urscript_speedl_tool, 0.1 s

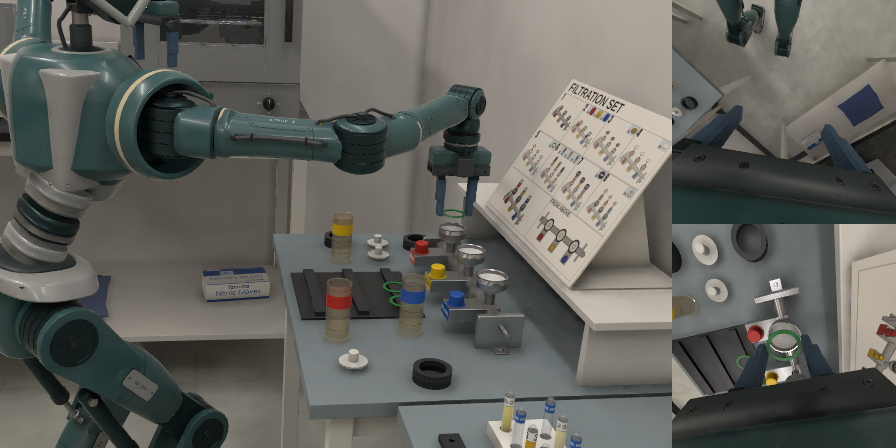R 254 491 1512, 0 100 0, 99 0 15, 47. L -375 272 1789, 0 100 0, -72 0 69, 110. Base. Camera 1391, 2 33 94, 100 -5 0

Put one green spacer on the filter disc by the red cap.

speedl(in_tool([-0.006, -0.002, 0.059, 0.00, 0.00, 0.00]), a=5) # right
rq_move(151) # right
speedl(in_tool([0.000, 0.000, 0.000, 0.00, 0.00, 0.00]), a=5) # left
rq_move(0) # left
set_base([0.000, 0.000, 0.00])
